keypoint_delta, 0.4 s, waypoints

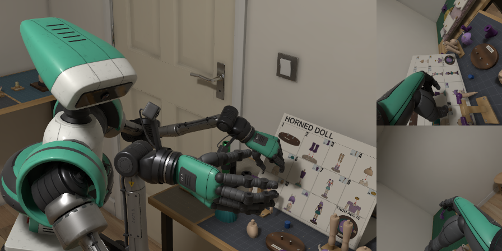R 119 460 840, 97 3 26, 26 5 -97, 96, tips 15 -12 123, 21 106 124, 4 106 125, -13 107 122, -28 104 102. L 262 832 1531, 31 89 34, -86 11 50, 28, tips 15 -17 124, 15 -76 125, 6 -44 74, -10 -41 65, -22 -39 59. Base. Camera 1003, 0 41 91, 100 0 0

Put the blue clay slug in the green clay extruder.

R500500500500500500500500500 L538543441509502495510499480t500501500i500500500m500500500r500500500l500500499 B500500500
